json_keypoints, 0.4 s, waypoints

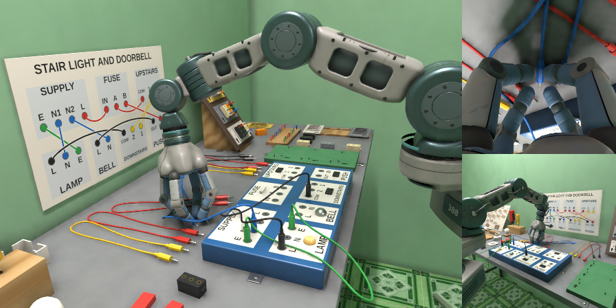R 630 -228 24, -9 25 -96, -90 40 19, 25, tips 0 -22 157, 22 0 157, 0 22 157, -22 0 157. Base. Camera 651 449 396, -16 -93 -33, -98 18 -5
{"arm": {"points": [640.6, -258.1, 139.5, 649.8, -237.3, 19.5, 609.9, -219.4, 27.9], "thumb": [0.0, -21.8, 157.4], "index": [21.5, 0.0, 157.3], "middle": [0.0, 21.8, 157.2], "ring": [-21.7, 0.0, 157.4]}, "base": [0.0, 0.0, 0.000]}

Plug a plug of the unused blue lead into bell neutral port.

{"arm": {"points": [640.6, -258.2, 139.6, 645.4, -235.4, 20.6, 614.2, -221.4, 27.1], "thumb": [0.0, -16.8, 157.4], "index": [16.6, 0.0, 157.3], "middle": [0.0, 17.8, 157.2], "ring": [-16.7, 0.0, 157.4]}}
